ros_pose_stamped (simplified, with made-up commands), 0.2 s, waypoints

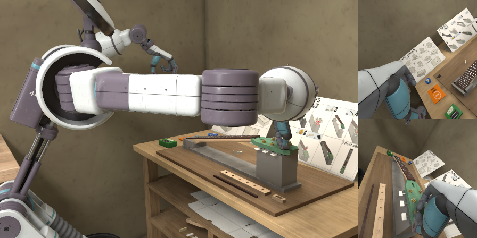R 731 -246 168, 3 7 -100, 41 91 7, 0, tips 24 43 133, 27 71 135, 9 55 92. L 562 517 351, 0 0 -100, -100 0 0, 42, tips 22 -16 147, 21 -101 148, 9 -55 93. Base. Camera -19 -1274 566, 33 92 -23, 94 -35 -4
right_pose: {position: {x: 0.7311, y: -0.2465, z: 0.1677}, orientation: {x: 0.208, y: 0.977, z: 0.035, w: 0.006}}
right_gripper: {position: 0.0000}
right_thumb: {thumb_x: 0.0242, thumb_y: 0.0431, thumb_z: 0.1328}
right_index: {index_x: 0.0271, index_y: 0.0711, index_z: 0.1351}
right_middle: {middle_x: 0.0086, middle_y: 0.0547, middle_z: 0.0918}
left_pose: {position: {x: 0.5623, y: 0.5172, z: 0.3511}, orientation: {x: -0.708, y: 0.707, z: -0.002, w: 0.001}}
left_gripper: {position: 0.0416}
left_thumb: {thumb_x: 0.0218, thumb_y: -0.0156, thumb_z: 0.1468}
left_index: {index_x: 0.0215, index_y: -0.1006, index_z: 0.1484}
left_middle: {middle_x: 0.0089, middle_y: -0.0546, middle_z: 0.0928}
base: {forward: 0.0000, left: 0.0000, turn_left: 0.000}

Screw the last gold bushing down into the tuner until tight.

right_pose: {position: {x: 0.7299, y: -0.2477, z: 0.1674}, orientation: {x: 0.318, y: 0.947, z: 0.033, w: 0.009}}
right_thumb: {thumb_x: 0.0247, thumb_y: 0.0476, thumb_z: 0.1319}
right_index: {index_x: 0.0277, index_y: 0.0684, index_z: 0.1336}
right_middle: {middle_x: 0.0086, middle_y: 0.0541, middle_z: 0.0880}
left_pose: {position: {x: 0.5616, y: 0.5171, z: 0.3515}, orientation: {x: -0.708, y: 0.707, z: -0.003, w: 0.001}}
left_thumb: {thumb_x: 0.0209, thumb_y: -0.0164, thumb_z: 0.1466}
left_index: {index_x: 0.0214, index_y: -0.1005, index_z: 0.1484}
left_middle: {middle_x: 0.0089, middle_y: -0.0546, middle_z: 0.0923}
